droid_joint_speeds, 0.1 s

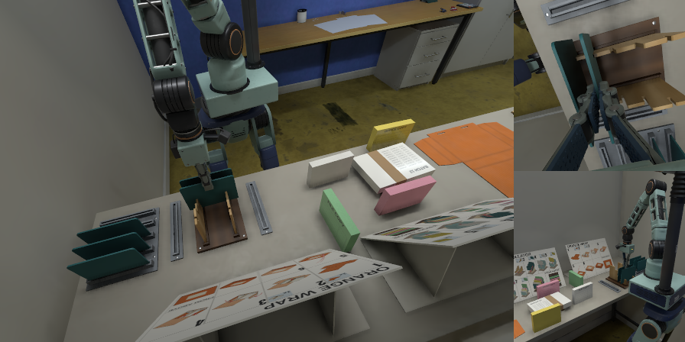R joints 47 27 23 125 -19 32 -95, 376 -180 136, 0 0 -100, 100 -8 0, 3. Torso joints 414. Base. Camera 842 -151 638, -66 17 -73, 34 94 -8

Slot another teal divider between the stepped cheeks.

[0.00, 0.02, 0.00, -0.01, -0.01, 0.00, 0.00, 1.00, -0.001, 0.000, 0.000, 0.00]
